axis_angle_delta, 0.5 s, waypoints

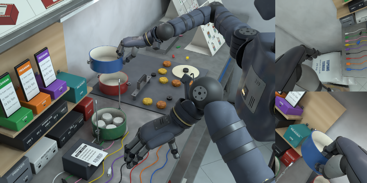R 519 -396 278, 38 -8 -92, 90 -18 39, 0, tips 16 38 123, 21 53 125, 4 50 125, -13 53 121, -27 63 109. L 475 270 375, 0 0 -100, -100 0 0, 96, tips 15 12 123, 21 -106 124, 4 -106 125, -13 -107 122, -28 -104 102. Base. Camera 575 861 973, -8 -82 -56, -100 8 2

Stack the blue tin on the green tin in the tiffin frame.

right position: -0.6 10.3 0.2; rotation: 0.00 -0.02 1.00 13.5; thumb: -0.1 1.5 -0.6; index: -0.1 -1.0 -0.4; middle: 0.1 -0.4 -0.2; ring: 0.0 -0.1 -0.1; little: 0.0 0.1 0.0
left position: 0.0 0.0 0.0
